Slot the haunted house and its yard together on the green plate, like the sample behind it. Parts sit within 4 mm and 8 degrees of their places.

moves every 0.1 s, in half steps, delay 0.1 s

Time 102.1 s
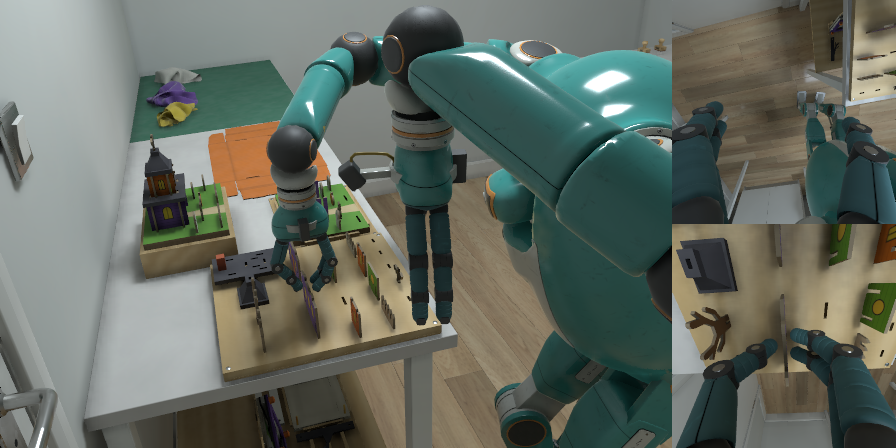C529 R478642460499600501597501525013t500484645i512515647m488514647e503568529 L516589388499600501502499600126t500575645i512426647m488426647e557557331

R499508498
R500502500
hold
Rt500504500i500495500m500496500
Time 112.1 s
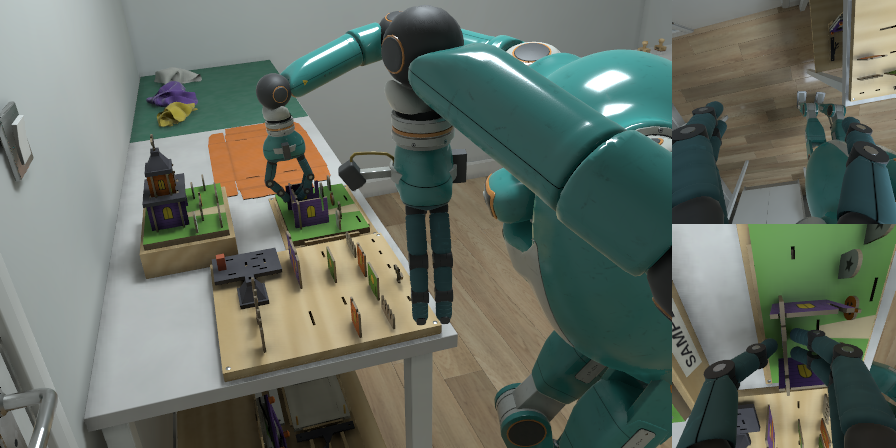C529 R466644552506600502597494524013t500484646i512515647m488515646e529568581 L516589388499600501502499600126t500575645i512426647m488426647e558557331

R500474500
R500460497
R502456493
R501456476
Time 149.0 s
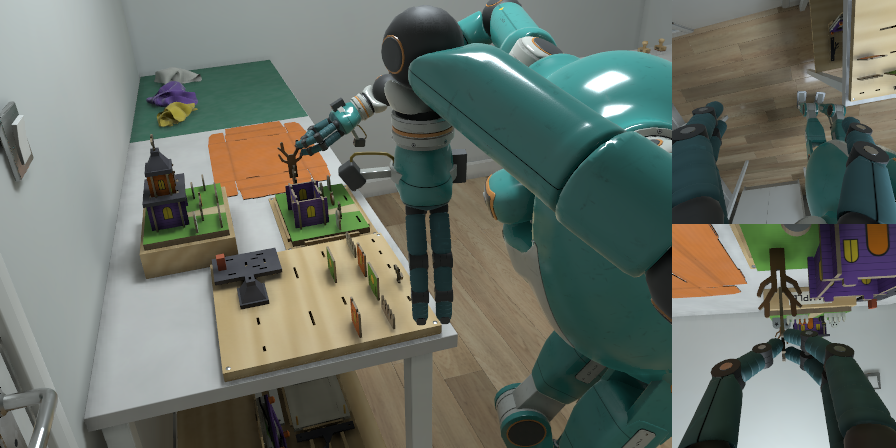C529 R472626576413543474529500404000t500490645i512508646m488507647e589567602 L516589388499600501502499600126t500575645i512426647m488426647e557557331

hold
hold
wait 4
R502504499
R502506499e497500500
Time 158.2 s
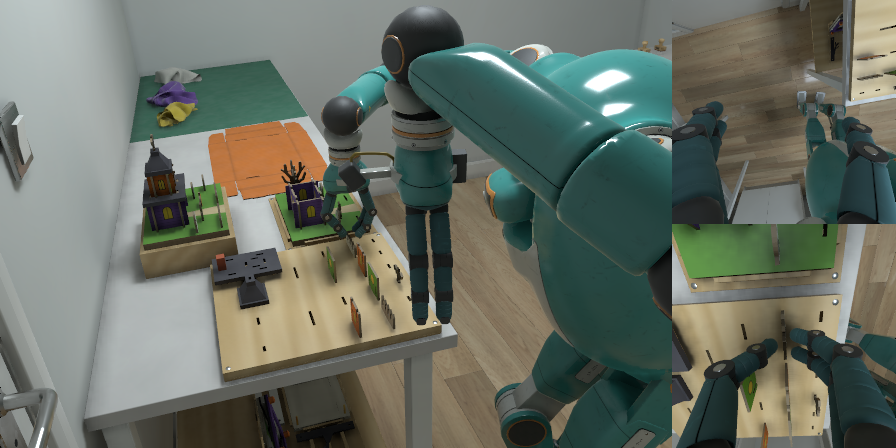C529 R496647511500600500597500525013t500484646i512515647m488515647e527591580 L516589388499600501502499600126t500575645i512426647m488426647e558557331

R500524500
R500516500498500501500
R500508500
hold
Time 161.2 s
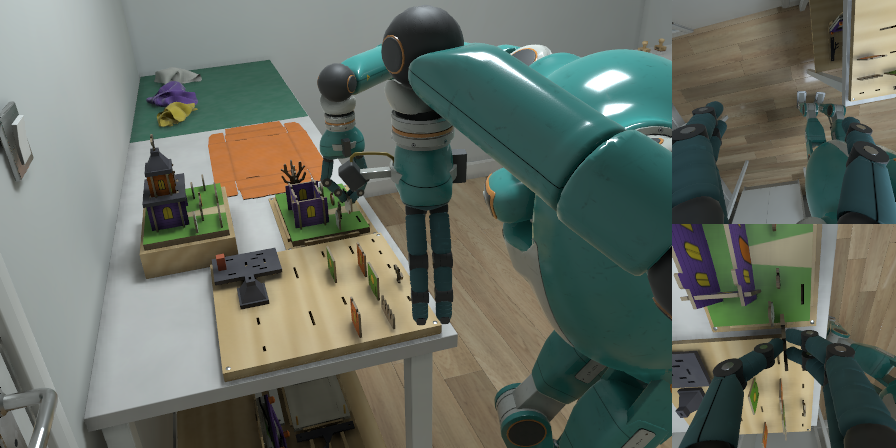C529 R496636536502600500597498524000t500492645i512508647m488509646e544580594 L516589388499600501502499600126t500575645i512426647m488426647e558557331

R496502601503500497500
R496508598500500497500
R496512591500500497500
R497516582
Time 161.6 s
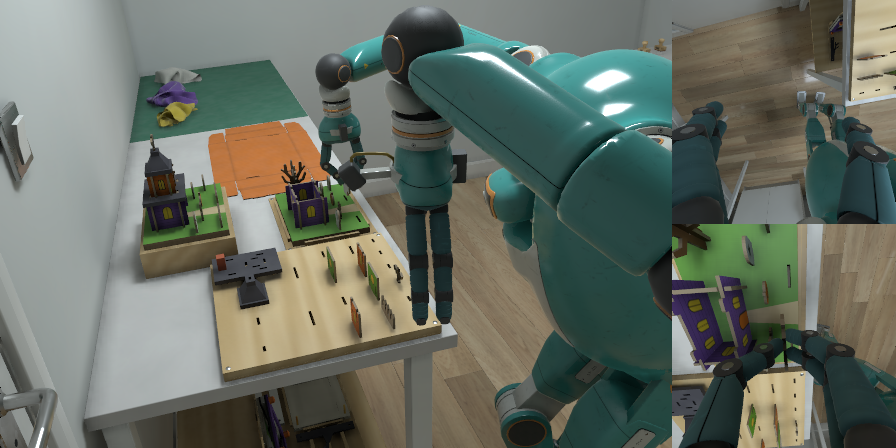C529 R495637555504600500597496524000t500492645i512508647m488509646e553575598 L516589388499600501502499600126t500575645i512426647m488426647e558557331

R495522568502500499500
R497526554
R497528538502500499500
R500526526
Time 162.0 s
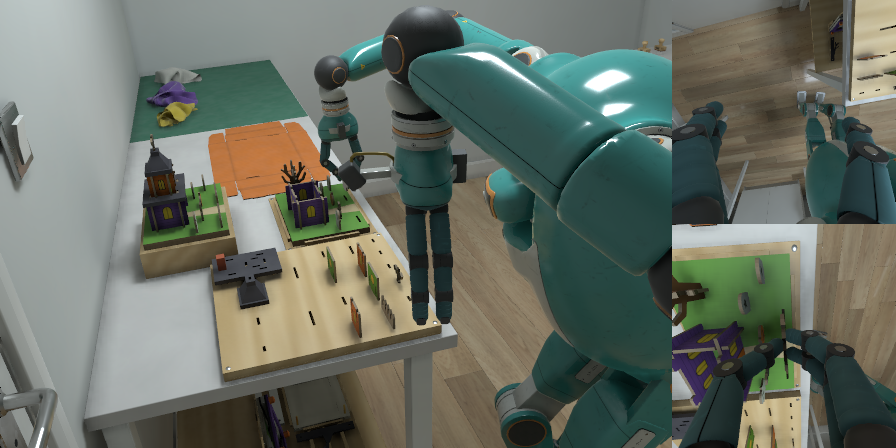C529 R494642568505600500597495524000t500492645i512508647m488509646e559573600 L516589388499600501502499600126t500575645i512426647m488426647e558557331

R500522513
R501514504
R500506500e500494500
hold
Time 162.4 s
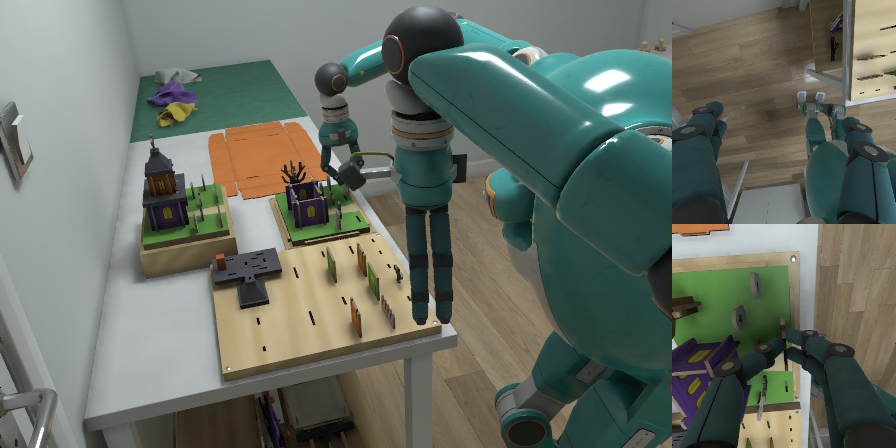C529 R494646571506600501597494524000t500492645i512508647m488509646e559574600 L516589388499600501502499600126t500575645i512426647m488426647e558557331

R499500498
hold
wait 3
R500502500
R500504500
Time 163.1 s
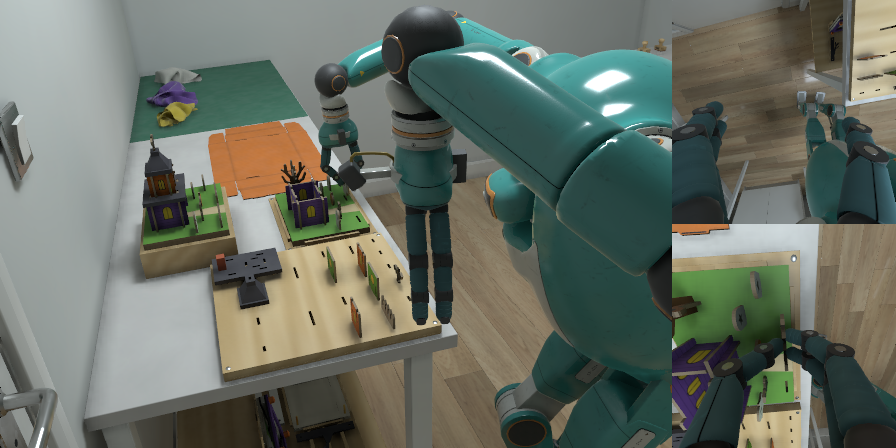C529 R494646571505600501597495524000t500492645i512508647m488509646e559573600 L516589388499600501502499600126t500575645i512426647m488426647e558557331

R499508498501502502500
R499510498500502503500
R500508500
R500504500500502500500
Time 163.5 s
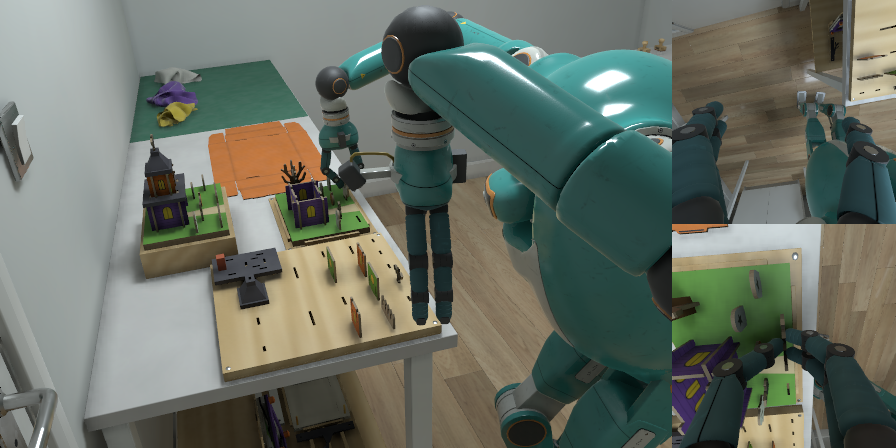C529 R494648571504600501597496523000t500492645i512508647m488509646e559573600 L516589388499600501502499600126t500575645i512426647m488426647e558557331

R500504500
R500506500
R500508500
R500508500
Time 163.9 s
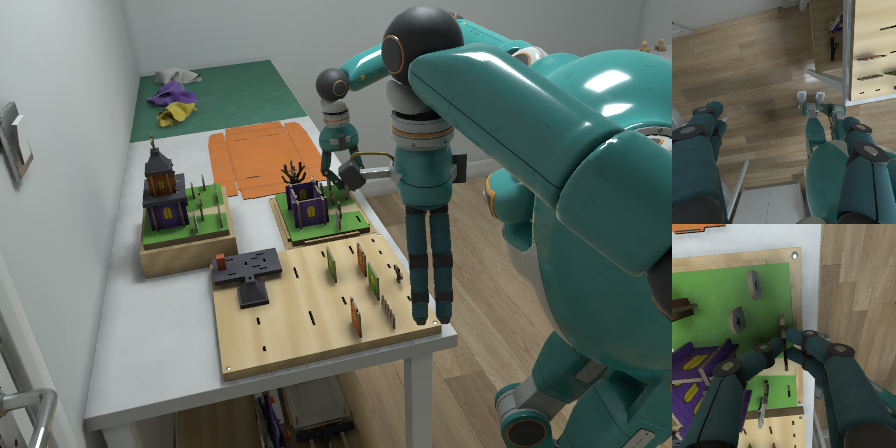C529 R494649571504600501597496522000t500492645i512508647m488509646e559574600 L516589388499600501502499600126t500575645i512426647m488426647e558557331

R500506500
R500504500
hold
R500502500
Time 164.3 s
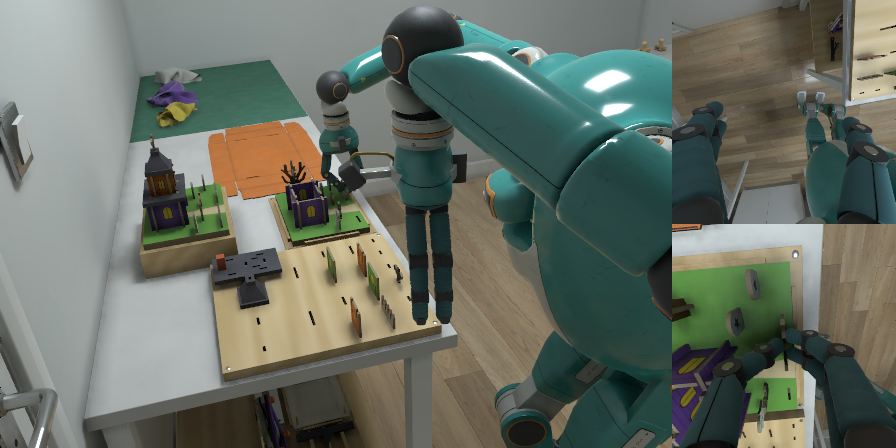C529 R494650571504600501597496522000t500492645i512508647m488509646e559574600 L516589388499600501502499600126t500575645i512426647m488426647e558557331

hold
R500500500
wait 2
R500504500
R500510500
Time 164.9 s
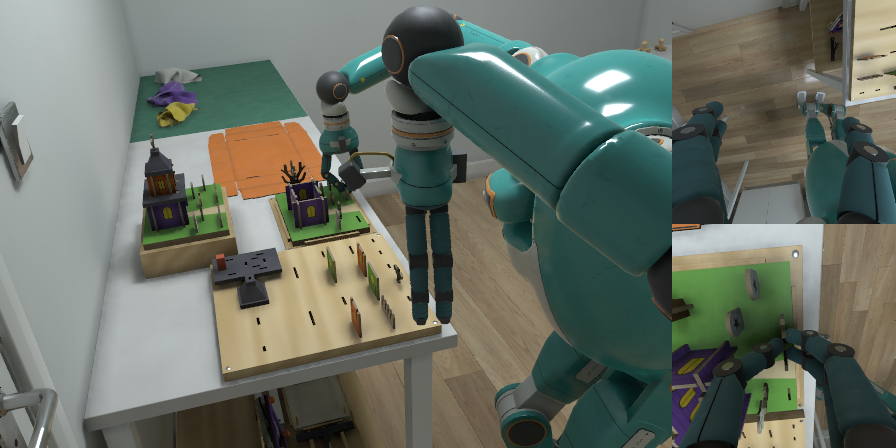C529 R494651571504600501597496522000t500492645i512508647m488509646e559575600 L516589388499600501502499600126t500575645i512426647m488426647e558557331

R500512500
R500510500t500506497i500494497m500495498
Rt500502499i500498499m500498499
Rt500499500i500501500m500501500
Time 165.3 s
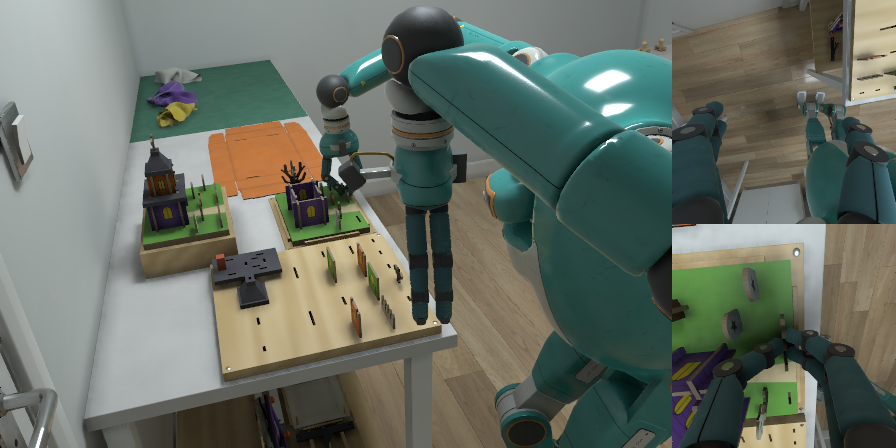C529 R494652571504600501597496522000t500492645i512508646m488509646e558575600 L516589388499600501502499600126t500575645i512426647m488426647e558557331

Rt500498500i500502500m500502500
Rt500497500i500503500m500504500
Rt500496500i500504500m500504500
Rt500494500i500504500m500504500
Rm500502500
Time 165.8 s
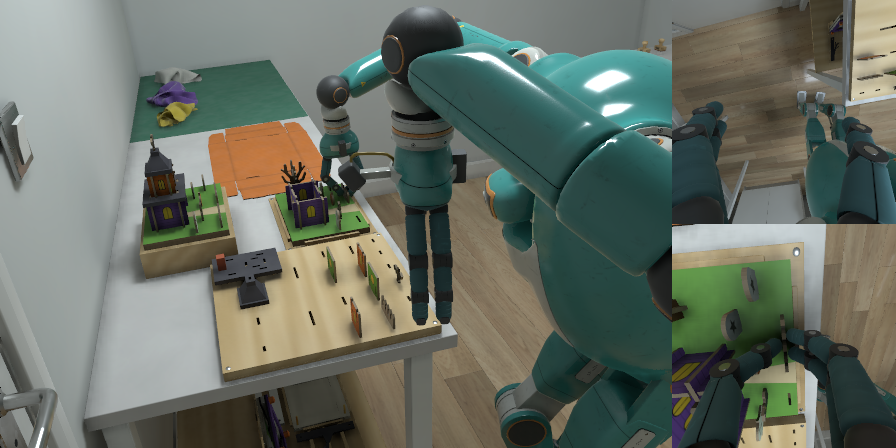C529 R494653571504600501597495522006t500489645i512511646m488512646e558576600 L516589388499600501502499600126t500575645i512426647m488426647e558557331

Ri500502500
Rt500499500
hold
hold
R500488500
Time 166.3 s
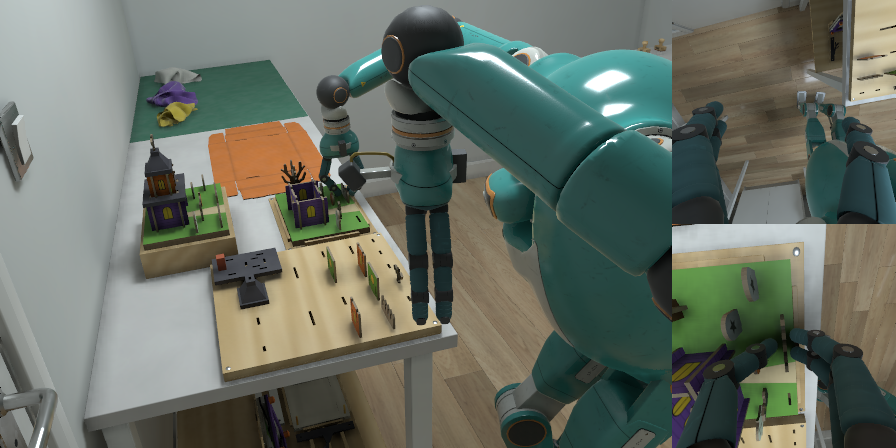C529 R494653571504600501597496523013t500484645i512515647m488514646e558576600 L516589388499600501502499600126t500575645i512426647m488426647e558557331

R499474498
R501462494
R503456485
R506458459
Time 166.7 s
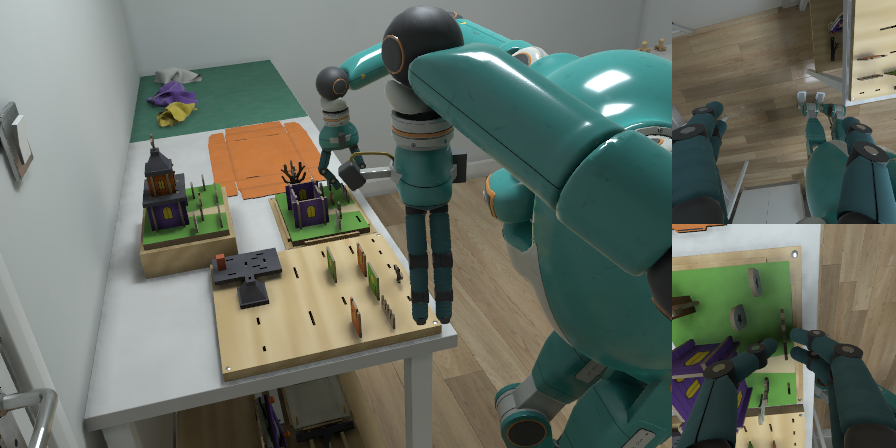C529 R494647570504600501597496522013t500484645i512515647m488514646e559574600 L516589388499600501502499600126t500575645i512426647m488426647e558557331

R509462431498500501500
R513470410
R515478401
R515484398500498500500
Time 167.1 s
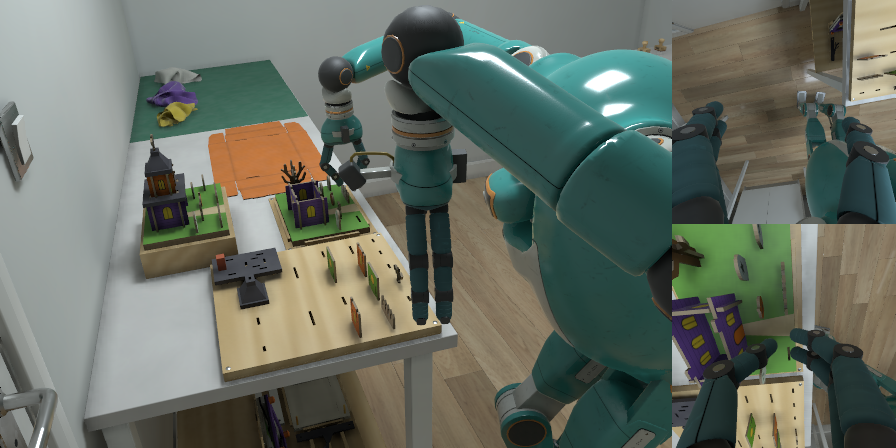C529 R496639554503600501597497523013t500484645i512515647m488514646e556573599 L516589388499600501502499600126t500575645i512426647m488426647e558557331

R514486396
R514490396498500501500e435524467
R516492395
R516494395
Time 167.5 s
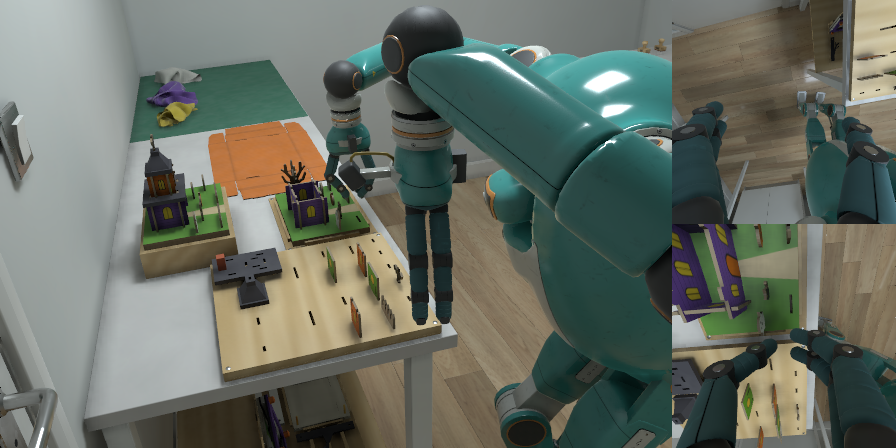C529 R500636532502600501597498523013t500484645i512515647m488514646e544579594 L516589388499600501502499600126t500575645i512426647m488426647e557558331

R514494393
R514498393498500501500
R514500396
R516502395
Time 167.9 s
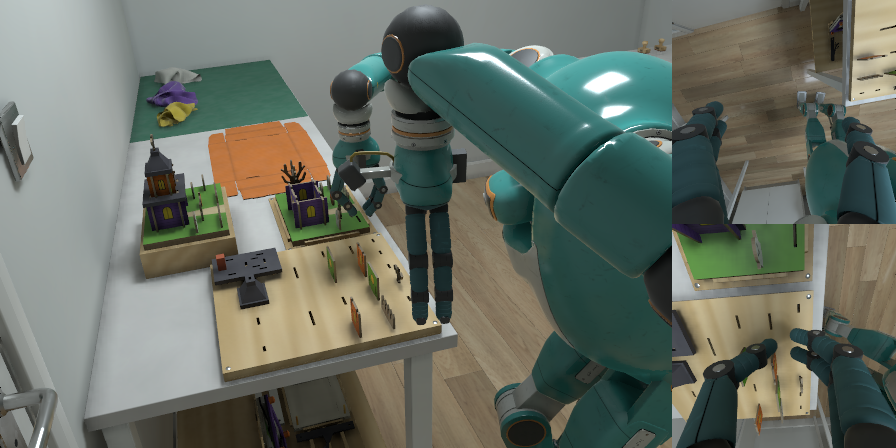C529 R503635509501600501597499523013t500484645i512515647m488514646e528585582 L516589388499600501502499600126t500575645i512426647m488426647e557558331

R516504395
R516504395498498501500e442508408
R516506395e449486408
R513508395e455486403
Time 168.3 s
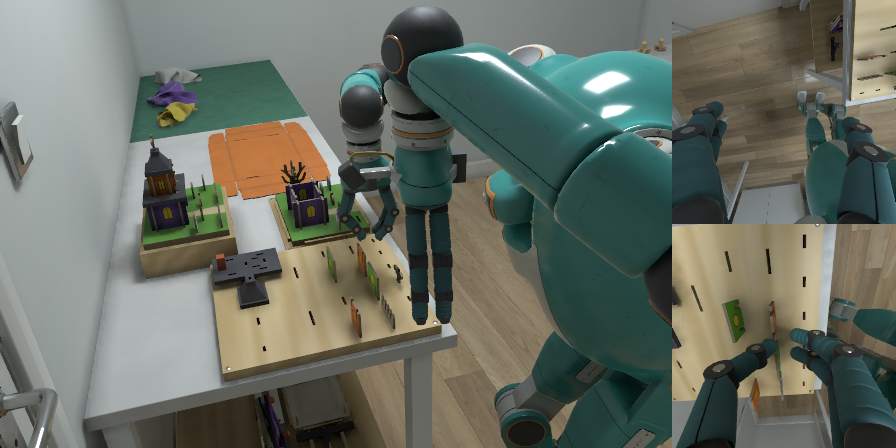C529 R506636487500600501597500524013t500484645i512515647m488514646e513589563 L516589388499600501502499600126t500575645i512426647m488426647e557558331

R514512396
R515518401498500501500
R514520412
R509524428
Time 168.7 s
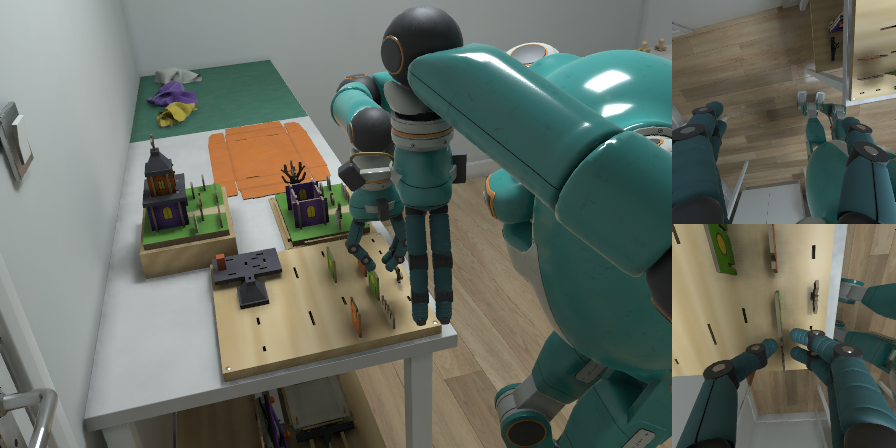C529 R509639465500600501597500524013t500484645i512515647m488514646e505589542 L516589388499600501502499600126t500575645i512426647m488426647e557557331

R506526447
R503522469
R502518486
hold
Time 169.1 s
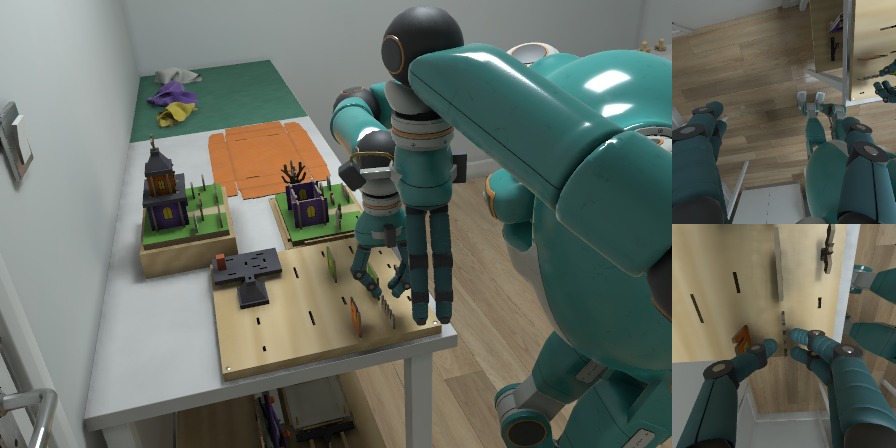C529 R510644455499600500597501524013t500484645i512515647m488514646e503592530 L516589388499600501502499600126t500575645i512426647m488426647e557557331

hold
R500500500
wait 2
R502508499
R500518497501498502500
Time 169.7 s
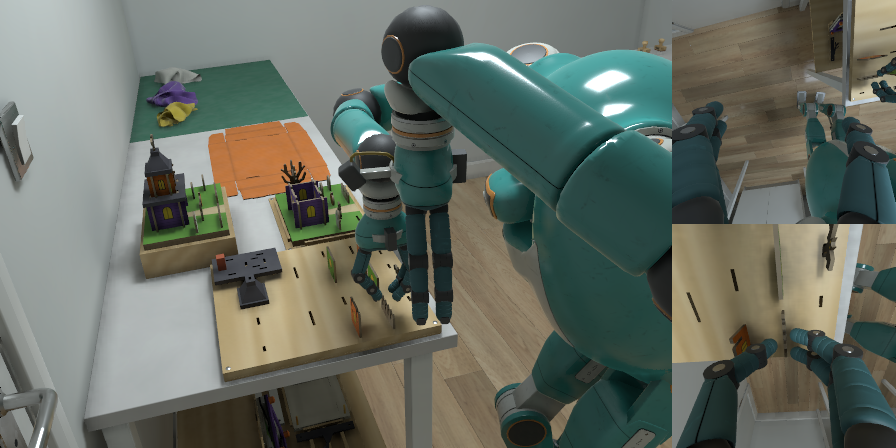C529 R510645455499600500597501524013t500484645i512515647m488514646e503593530 L516589388499600501502499600126t500575645i512426647m488426647e558557331

R500526497
R500530500
R500524500
R500516500
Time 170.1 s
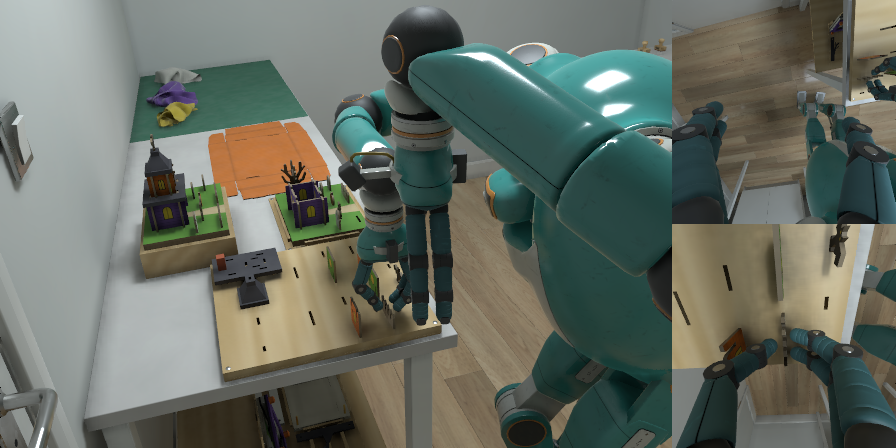C529 R511651455499600501597501525013t500484645i512515647m488514646e504596529 L516589388499600501502499600126t500575645i512426647m488426647e558557331

hold
hold
Rt500504500i500496500m500496500
Rt500505500i500495500
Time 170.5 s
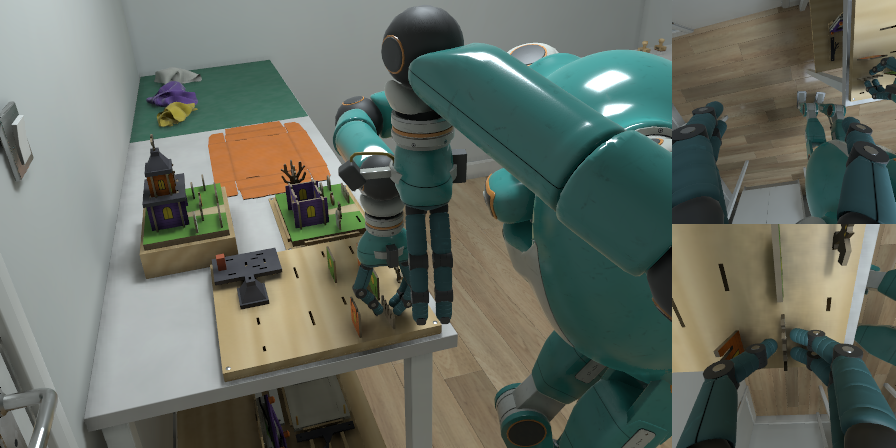C529 R511652455499600501597501525013t500484645i512515647m488514646e504597529 L516589388499600501502499600126t500575645i512426647m488426647e558557331

Rt500505500i500495500m500495500
Rt500505500i500495500m500495500
Rt500505500i500495500m500495500
Rt500505500i500495500m500495500
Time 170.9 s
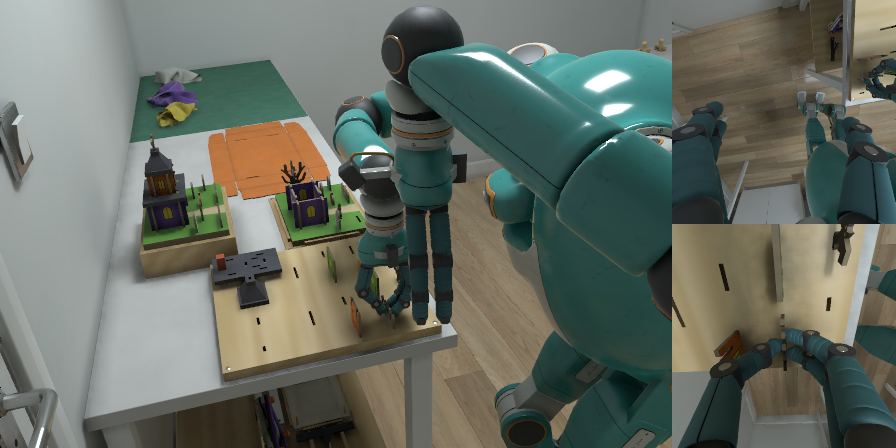C529 R511652455499600500597501525002t500490646i512509647m488509647e504597529 L516589388499600501502499600126t500575645i512426647m488426647e558557331

Rt500502499i500498499m500499499
Rt500505497i500496498m500496498
Rt500508496i500494497m500494497
Rt500509496i500494497
Ri500493497m500493497
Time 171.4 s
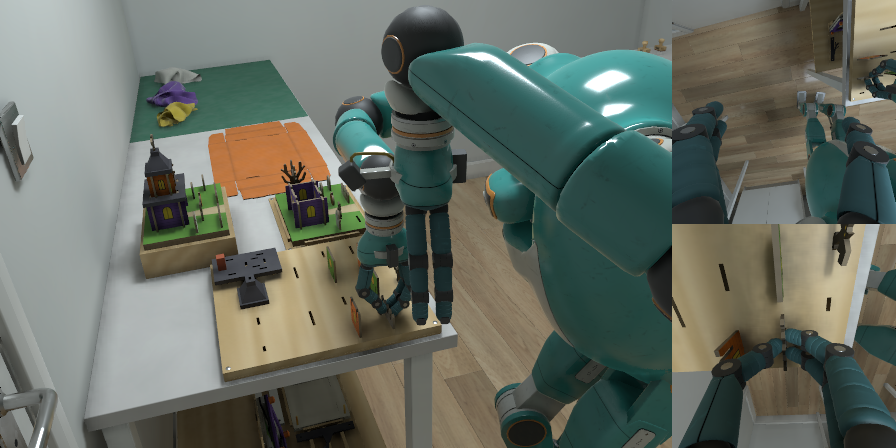C529 R511652455499600501597501525000t500491645i512508647m488508647e504597530 L516589388499600501502499600126t500575645i512426647m488426647e558557331

hold
hold
R500492500
R500482500
R500470500
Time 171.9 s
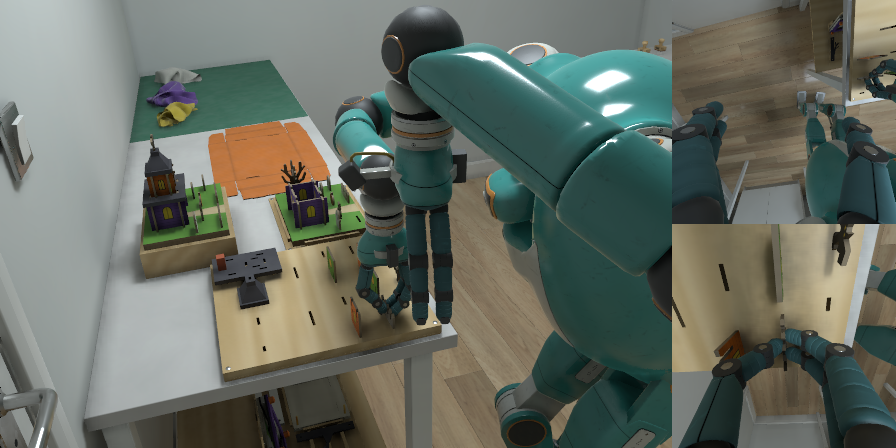C529 R511651455499600500597501525000t500491645i512508647m488508646e504596529 L516589388499600501502499600126t500575645i512426647m488426647e558557331

R500458503
R500446513
R500440528
R494440553499500498500
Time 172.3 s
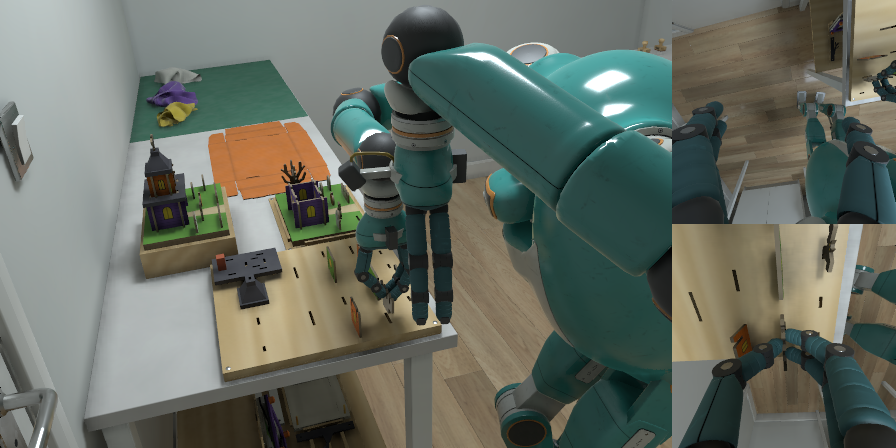C529 R511643456498600500597501525000t500491645i512508647m488508646e503592530 L516589388499600501502499600126t500575645i512426647m488426647e558557331

R492448576
R490460593
R489470604502500499500
R490480608502500496500
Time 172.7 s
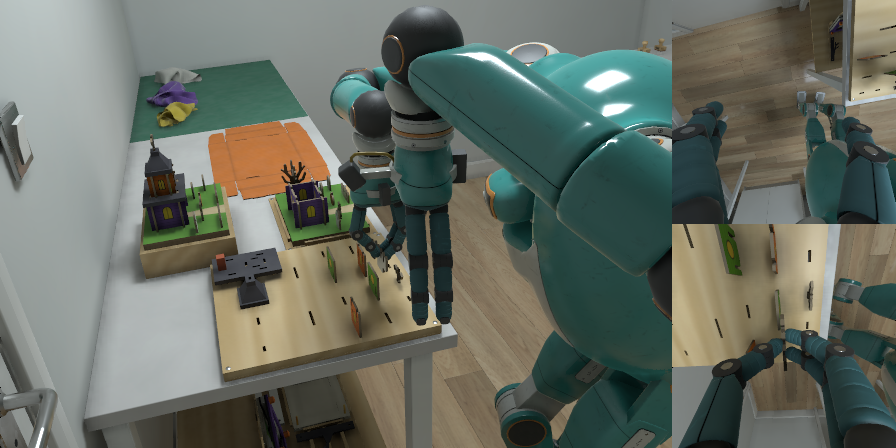C529 R509631471499600500597501525000t500491645i512508647m488508646e505586545 L516589388499600501502499600126t500575645i512426647m488426647e558557331

R488488610
R487494611
R487500611502502499500
R488506610
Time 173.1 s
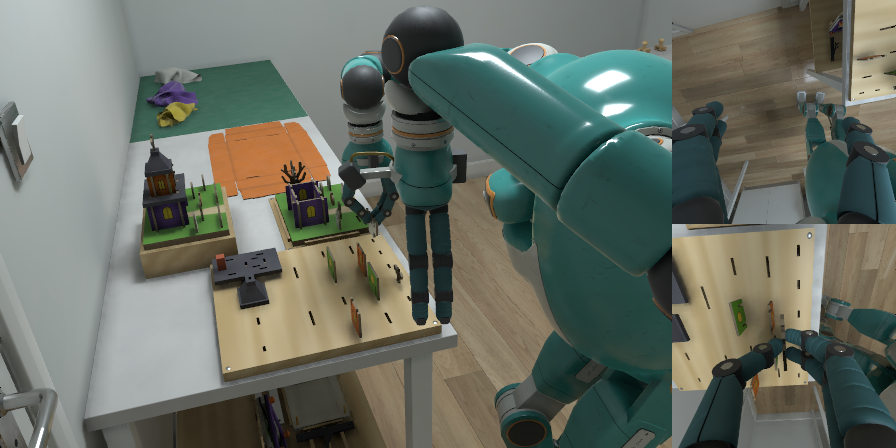C529 R506628494501600500597499525000t500491645i512508647m488508646e516583568 L516589388499600501502499600126t500575645i512426647m488426647e558557331

R488512610502500496500e578480584
R488518610
R487524608
R489528601502500499500
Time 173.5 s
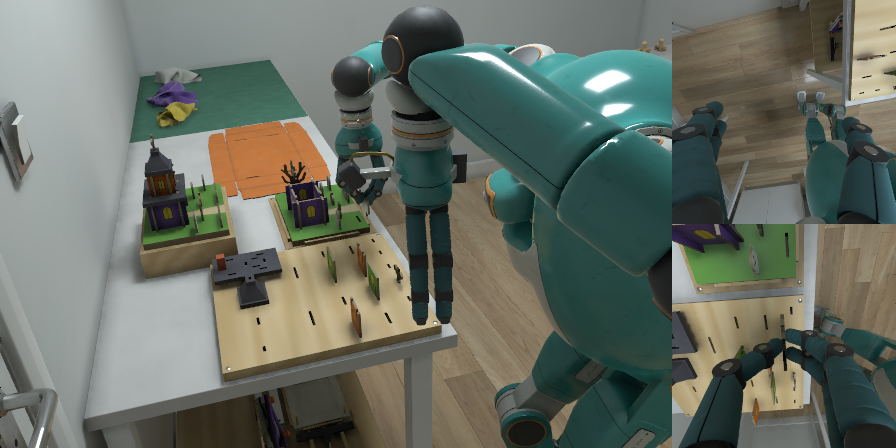C529 R504631518503600500597497524000t500491645i512508647m488508646e533579586 L516589388499600501502499600126t500575645i512426647m488426647e558557331

R489532591
R490538574
R494540559
R495538542
